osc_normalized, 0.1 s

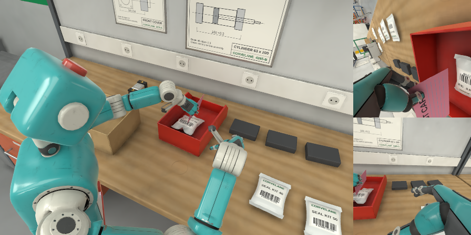R 435 21 278, -13 69 -71, 98 18 0, 63, tips 10 -8 81, 16 69 82, 4 70 83, -6 27 43, -14 26 39. L 456 309 161, 49 53 -69, -51 82 26, 0, tips 11 -24 82, 15 -32 83, 3 -32 82, -8 -28 80, -18 -30 72. Camera 175 -374 777, 22 72 -66, 95 -30 -1

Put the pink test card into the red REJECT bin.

[0.000, 0.000, 0.000, 0.000, 0.000, 0.000, -0.98, 0.000, 0.000, 0.000, 0.000, 0.000, 0.000, 0.000, 0.000, 0.000, 0.000, 0.000, 0.000, 0.000, 0.000, 0.000, -0.001, 0.025, -0.074, -0.009, 0.011, 0.012, 1.00, 0.000, 0.044, 0.019, 0.000, -0.025, 0.006, 0.000, 0.000, 0.000, -0.003, -0.007, 0.005, 0.000, 0.000, 0.000]
